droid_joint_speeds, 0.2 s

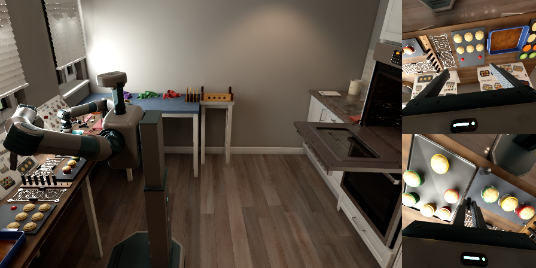R joints 75 61 -78 114 83 -91 36, 534 -353 91, 0 0 -100, -28 96 0, 17. L joints 146 55 -120 132 -74 77 -110, 479 271 356, 33 -1 -94, 1 100 -1, 126. Torso joints 748. Base. Camera -367 1487 1057, -1 -91 -42, -100 1 1

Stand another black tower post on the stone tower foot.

[-0.04, -0.01, -0.01, -0.01, -0.04, 0.04, 0.00, 1.00, 0.00, 0.00, 0.00, 0.00, 0.00, 0.00, 0.00, 0.01, 0.000, 0.000, 0.000, 0.00]
